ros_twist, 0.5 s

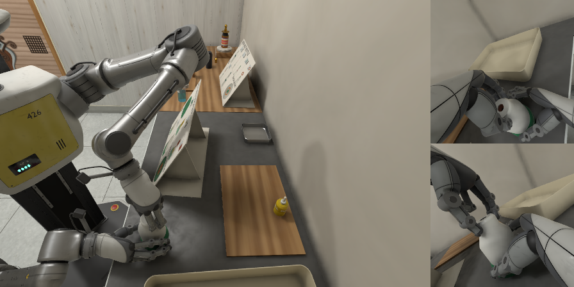R 502 49 34, 21 90 -39, 98 -16 14, 97, tips 12 14 137, 26 123 131, 7 130 132, -14 102 133. L 507 44 110, -1 -2 -100, -99 10 0, 39, tips 14 -23 134, 26 -77 135, 7 -80 135, -11 -46 60. Camera 803 -126 668, -36 65 -67, 85 52 4

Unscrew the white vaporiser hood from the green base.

right_twist: {linear: {x: -0.001, y: -0.001, z: -0.001}, angular: {x: 0.00, y: 0.00, z: 0.00}}
right_gripper: {position: 0.081}
right_thumb: {thumb_x: 0.000, thumb_y: 0.000, thumb_z: 0.000}
right_index: {index_x: 0.000, index_y: 0.000, index_z: 0.000}
right_middle: {middle_x: 0.000, middle_y: 0.000, middle_z: 0.000}
right_ring: {ring_x: 0.000, ring_y: 0.000, ring_z: 0.000}
left_twist: {linear: {x: 0.003, y: 0.003, z: 0.001}, angular: {x: 0.01, y: 0.00, z: 2.05}}
left_gripper: {position: 0.025}
left_thumb: {thumb_x: 0.000, thumb_y: 0.000, thumb_z: 0.002}
left_index: {index_x: 0.000, index_y: 0.000, index_z: 0.000}
left_middle: {middle_x: 0.000, middle_y: 0.000, middle_z: 0.000}
left_ring: {ring_x: 0.000, ring_y: 0.000, ring_z: 0.000}
